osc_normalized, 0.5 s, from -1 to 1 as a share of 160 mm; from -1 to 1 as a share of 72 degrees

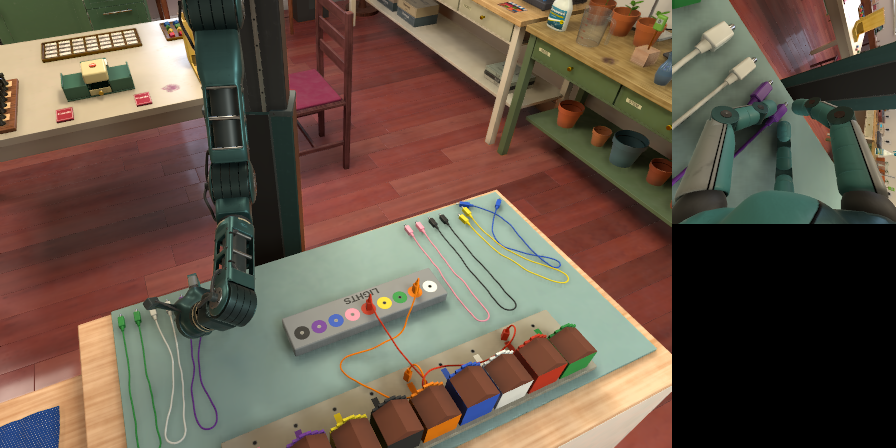R 393 -54 879, -77 -31 -56, -59 69 42, 23, tips 0 -19 152, 17 10 152, -17 10 152. Base. Camera 1017 252 1708, -72 -1 -70, -2 100 0

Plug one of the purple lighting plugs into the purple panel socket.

[0.000, 0.000, 0.000, 0.000, 0.000, 0.000, 0.86, 0.000, 0.001, 0.002, -0.020, -0.012, 0.001, 0.010, -0.001, 0.002, 0.000, 0.000, 0.000]
